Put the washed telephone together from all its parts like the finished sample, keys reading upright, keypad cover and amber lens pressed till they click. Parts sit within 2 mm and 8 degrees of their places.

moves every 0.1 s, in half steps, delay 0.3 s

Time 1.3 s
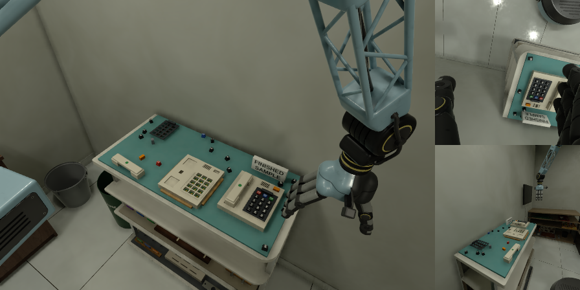C542 R569635339500600500407500537152t500408676i530590678m500590678r470590678e497477313

hold
Ri500503499r500503499
Ri500513494r500513494
Ri500520490r500520490
Ri500528483r500528483
Ri500521485r500521485
Ri500511491r500511491
Ri500505496r500505496
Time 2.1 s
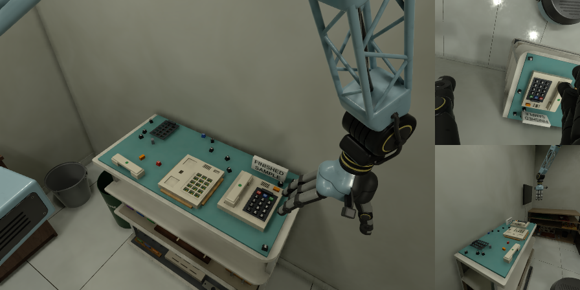C542 R569634339500600500407500537152t500407676i530611668m500590678r470611668e497477313

hold
Ri500507494r500507494
R494500508t500504500m500497500
R483500517t500507500i500503497m500493500r500503497
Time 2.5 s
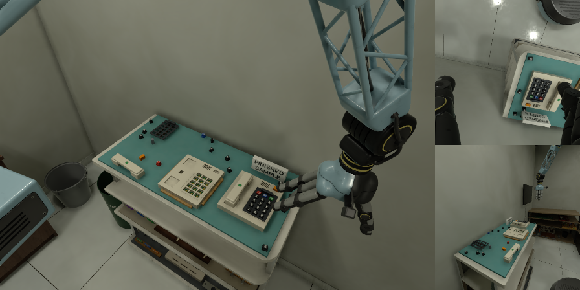C542 R569634339500600500407500537152t500407676i530620661m500590678r470620661e497477313

R482500518t500510500m500490500
Rt500510499m500490499
Rt500510499m500490499
Rt500508500m500490500
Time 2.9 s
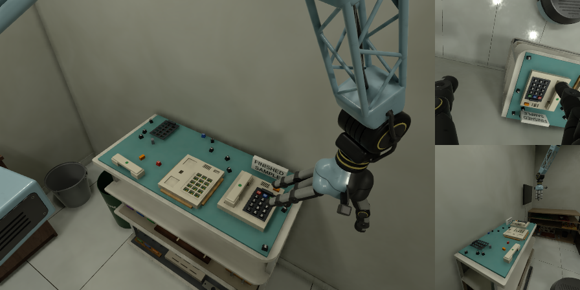C542 R566635341500600500407500537145t500414676i530624657m500583679r470624657e496476315

Rt500506500m500490500
Rt500506500m500489500
Rt500507500m500489500 B503500500
Rt500508500m500489500 B514500500
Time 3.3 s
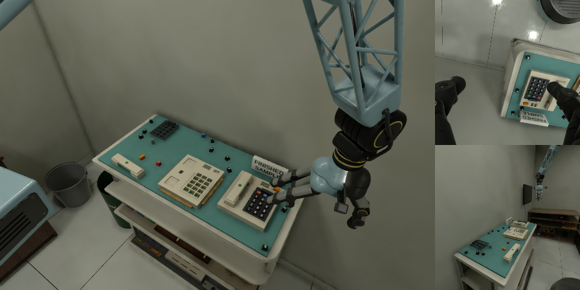C542 R566635341500600500407500537122t500425676i530625657m500570678r470625657e496476315

Rt500508499m500489500 B530500500
Rt500508500m500489500 B544500500
Rt500508499m500488497 B552500500
Rt500509500m500488492 B554500500
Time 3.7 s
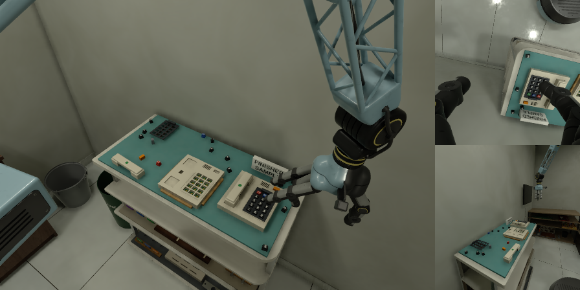C542 R568634346500600500407500537100t500433676i530625657m500556678r470625657e498476320

Rt500510500m500489488 B550500499
Rt500510500m500490485 B540500499
R498498499t500509500m500490490 B525500500
Rt500510495m500490495
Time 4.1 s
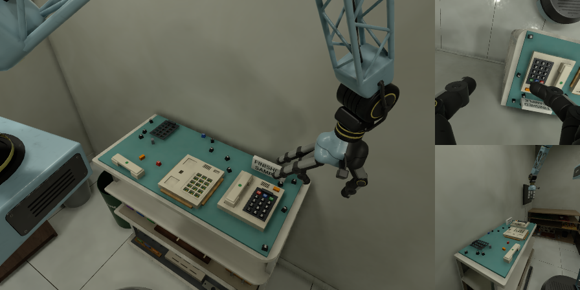C542 R577635367500600500407500537074t500442676i530625657m500540670r470625657e507476340

Rt500511490m500490499
Rt500511485m500490499
Rt500510486m500495500
Rt500509491m500495500
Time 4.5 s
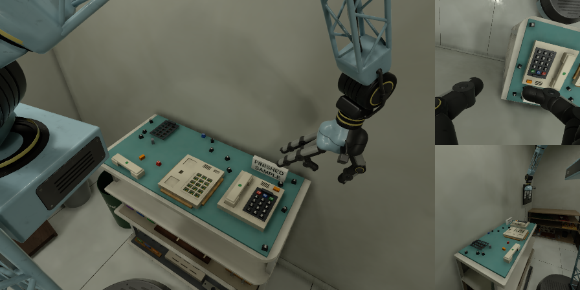C542 R579634372500600500407500537049t500455672i530625657m500528660r470625657e509476346

Rt500508496
Rt500506500m500497500
Rt500506501
Rt500506501
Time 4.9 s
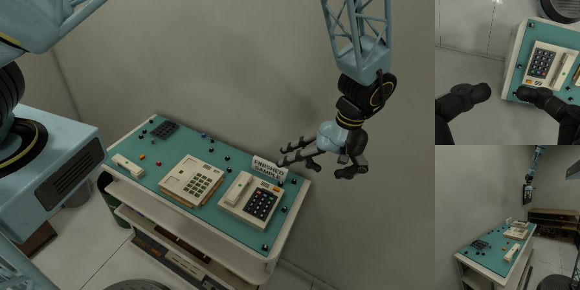C542 R579634373500600500407500537030t500467657i530625657m500521660r470625657e509476346

Rt500506500
Rt500505500
Rt500500499m500499499
R499498502t500503498i500497503m500493497r500497503
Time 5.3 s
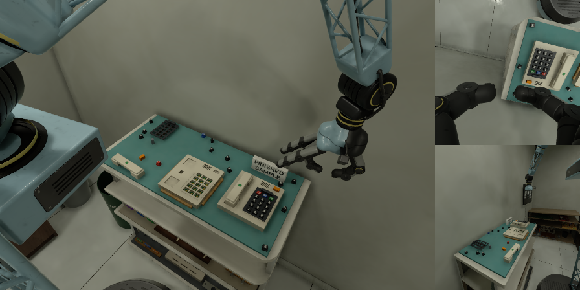C542 R579634373500600500407500537022t500474658i530625657m500519660r470625657e509476346

R490498505t500501500i500501500m500500501r500501500
R480500512t500502500i500499500m500498500r500499500
R462506523500502500500i500501499m500503501r500501499
R440514536i500502498r500502498
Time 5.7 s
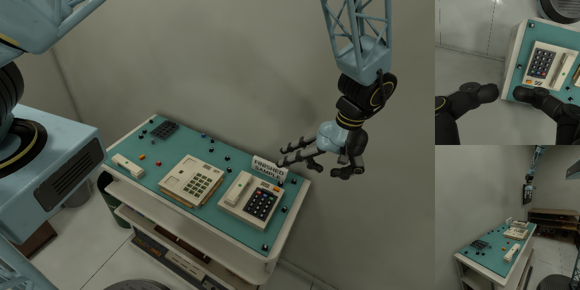C542 R578634373500600500407500537016t500477657i530624658m500516659r470624658e508475346

R420524547t500501500
R407532557502502501500
R400536562500504503500m500501500
R397538562
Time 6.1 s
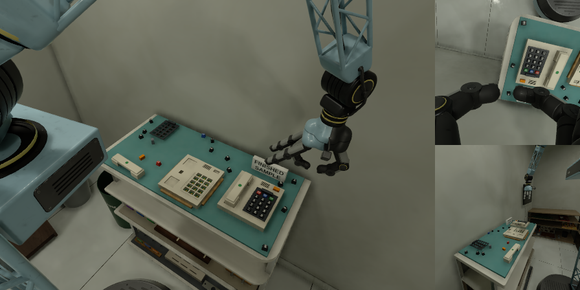C542 R567637380500600500408500538018t500477658i530623659m500518660r470623659e505473352

R396538563500502503500
R396538561502504501500
R396538561e473506577
R396538561500502503500e470510582
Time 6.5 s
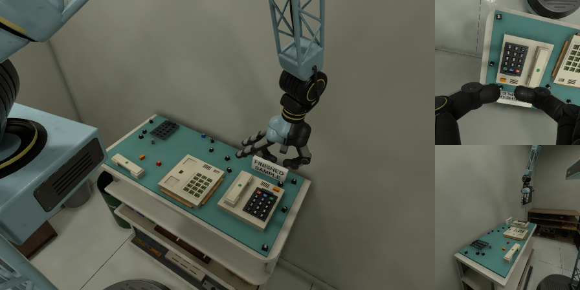C542 R546645393499600500409499540018t500478658i530623659m500519660r470623659e501472364

R396538564500502503500e469514579
R397538562502504501500
R398538560
R397540562500502503500
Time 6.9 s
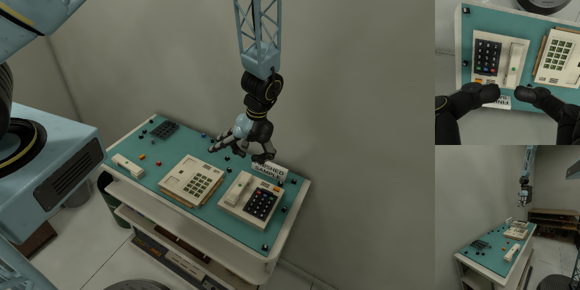C542 R524653406498600501410498543018t500478658i530623659m500519660r470623659e495474381

R396540564500502503500
R399538563502504501500
R396538561
R396536561502502501500
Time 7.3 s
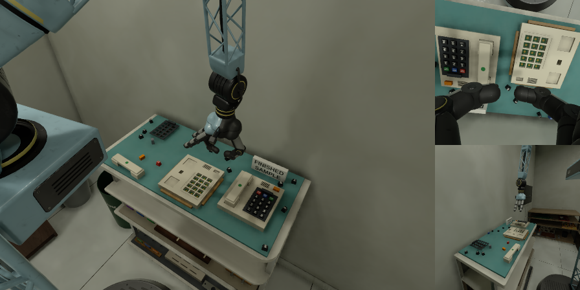C542 R502661419497600501411497545018t500478658i530623659m500519660r470623659e487479398

R397538562500502503500
R397538562502504501500
R397538562
R397538562500502500500
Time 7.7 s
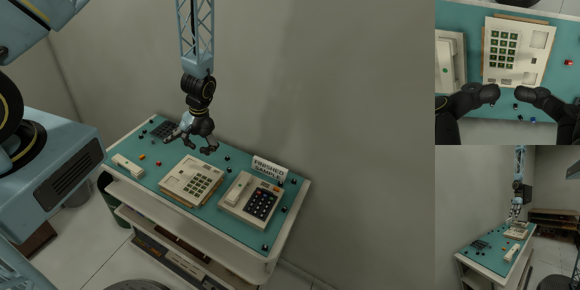C542 R480669432497600502412496547018t500478658i530623659m500519660r470623659e476485414

R397538562500502503500
R398538560502504501500
R405536556
R413532549502502501500
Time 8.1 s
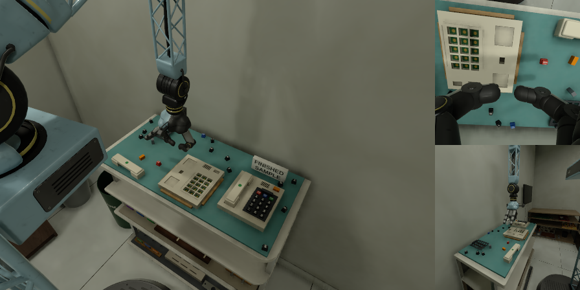C542 R459678445496600502413496549018t500478658i530623659m500519660r470623659e460493430

R432526539
R457520526
R477512515
R489506507
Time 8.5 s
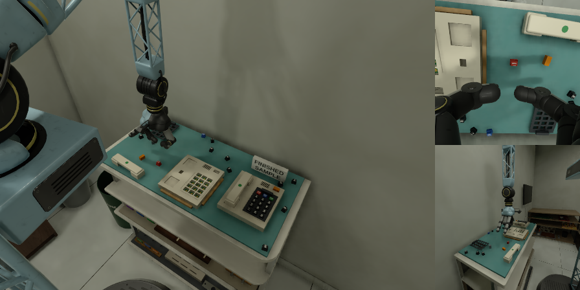C542 R441685455496600502414495550018t500478658i530623659m500519660r470623659e445500440

hold
hold
hold
hold
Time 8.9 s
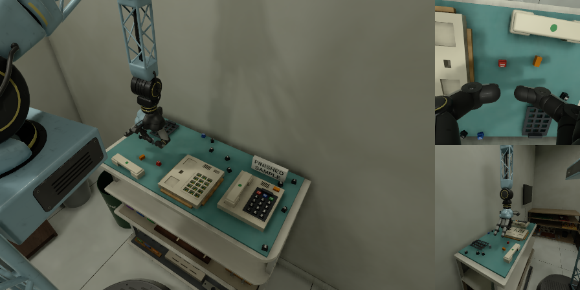C542 R437687458496600503414495550018t500478658i530623659m500519660r470623659e442502441

hold
R500500500500502500500
R503510500
R503522500
R504546498
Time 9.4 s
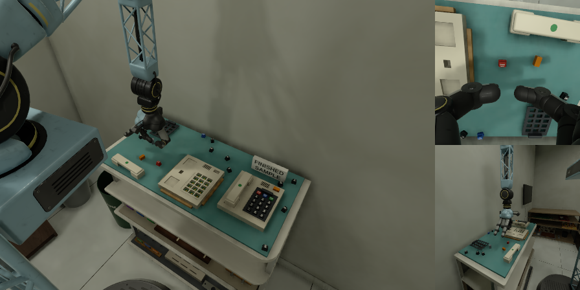C542 R438687458496600503414495550018t500478658i530623659m500519660r470623659e442502441

R503566500
R504578498
R503576500500502500500
R503560497
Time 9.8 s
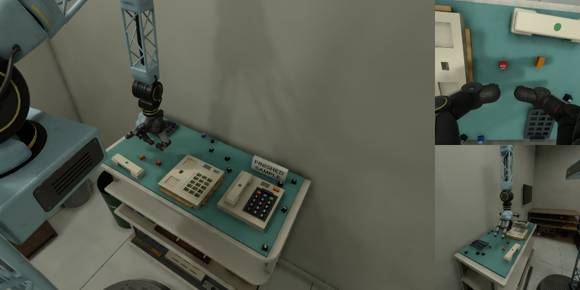C542 R438693457496600503414495551018t500478658i530623659m500519660r470623659e444511444

R501540498
R500520500502500501500
hold
hold
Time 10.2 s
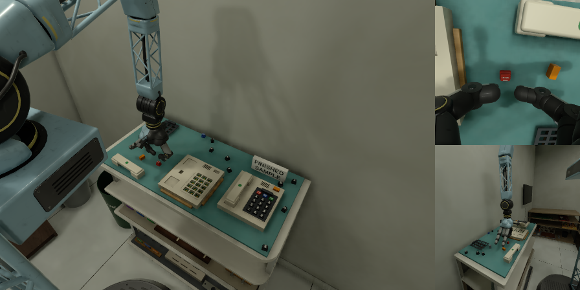C542 R439708457496600502415495552018t500478658i530623659m500519660r470623659e446523447

R500500500
R500500500
hold
R501500498
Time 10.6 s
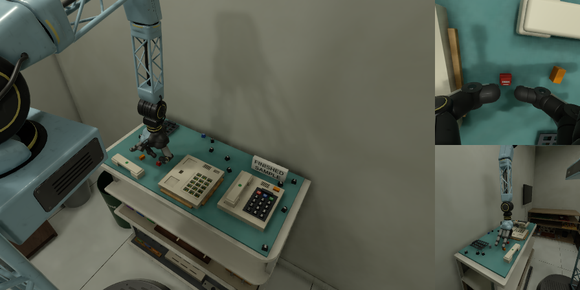C542 R439709457495600503415494552018t500478658i530623659m500519660r470623659e447524447

R501510498500498500500
R500520500
R500524500
R500522500
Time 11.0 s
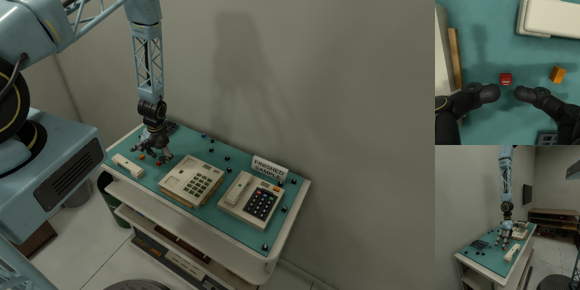C542 R439710457495600503415494552018t500478658i530623659m500519660r470623659e447525447

R500514500
R500508500
R500504500
hold
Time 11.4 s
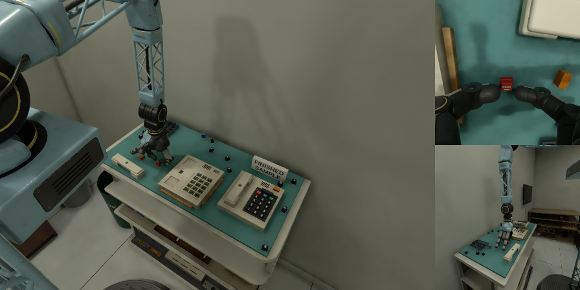C542 R439714457495600502414494551018t500478658i530623659m500519660r470623659e447529447

hold
hold
Rt500504500i500502498m500497500r500502498
Rt500505500m500495500
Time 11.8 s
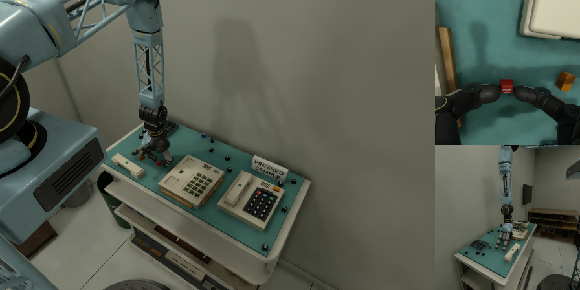C542 R439715457495600502414494551018t500478658i530623659m500519660r470623659e448530447

hold
Rt500504500m500495500
Rt500500501m500499500
Rt500499499i500501499m500498499r500501499
Ri500499500r500499500
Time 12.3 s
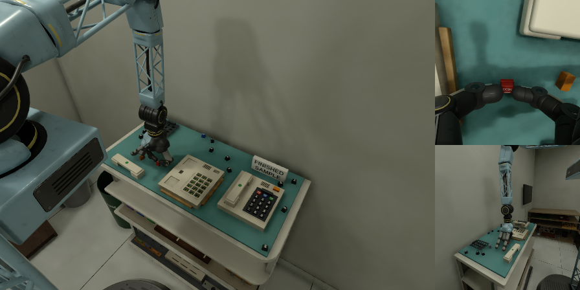C542 R439715457495600503414494551010t500482658i530622660m500515660r470622660e448530447

Rt500501499i500499501m500497499r500499501
hold
Ri500502499r500502499
Rm500498499
hold
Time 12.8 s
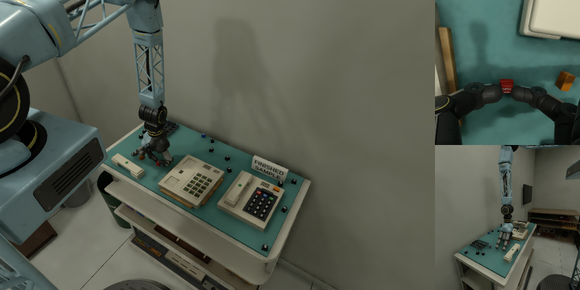C542 R439715457495600503414494551010t500481658i530618663m500514660r470618663e448530447

R501498498i500498502r500498502
R505494497500508500500i500496503r500496503
R512488495500522500500i500498502r500498502
R521482491500542500500
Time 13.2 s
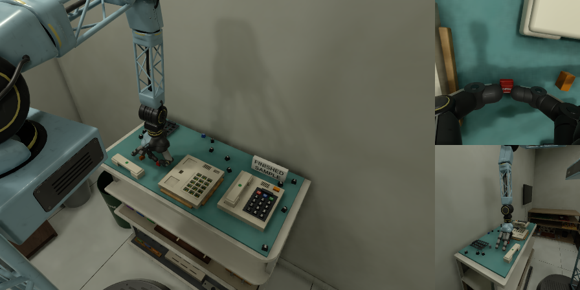C542 R439715457495600503414494551010t500481658i530619661m500514660r470619661e448530447

R533476486500562500500e540478481
R542474481500582500500i500502498r500502498e549478476
R551474478500596500500e560478470
R553478475499604502500e563480467
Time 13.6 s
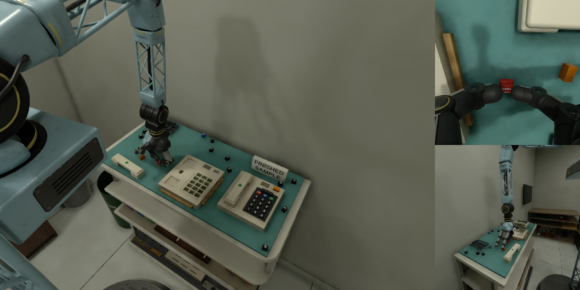C542 R442712456496600504427494568010t500481658i530618663m500514660r470618663e452526445

R556480477499606502500e567484462
R556484477499606502500e569488459
R558488476500606500500e572494456
R555492476500606500500e570498455
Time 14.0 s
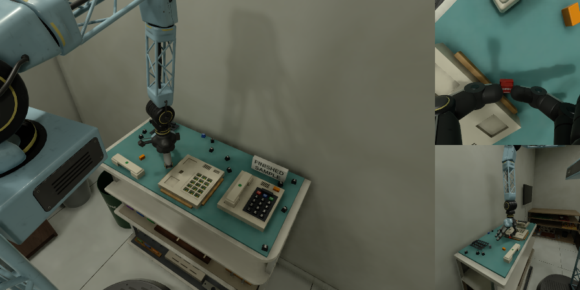C542 R453707451499600505490495599010t500481658i530616665m500514660r470616665e465522438

R556496474500606500500e569502453
R555496476500606500500e570506449
R555496476500606500500e576508442
R556496474500606500500e573510439
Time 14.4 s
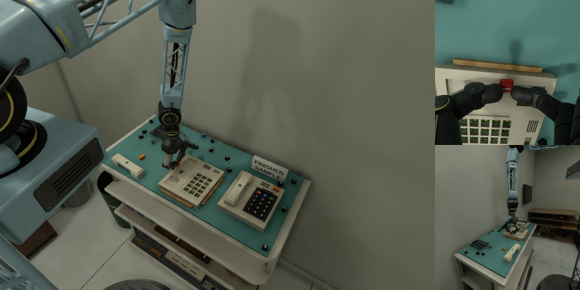C542 R465705446503600504563495577010t500481658i530615665m500514660r470615665e480521429

R558498476500606500500e569510438
R552498479500598500500e562514440
R545500481500586500500
R534502485500566500500
